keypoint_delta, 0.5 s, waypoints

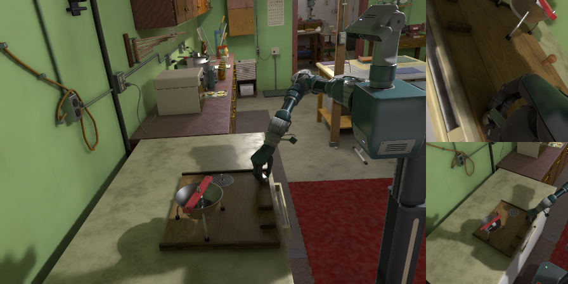R 152 707 1170, 1 100 0, -81 0 -59, 18, tips 15 30 124, 24 64 125, 6 63 125, -10 42 56, -21 41 51. Base. Camera 739, -4 41 91, 100 10 0

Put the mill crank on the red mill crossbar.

R470445472488500490511500508t502514496i498491497m500494498r500502499l500501499
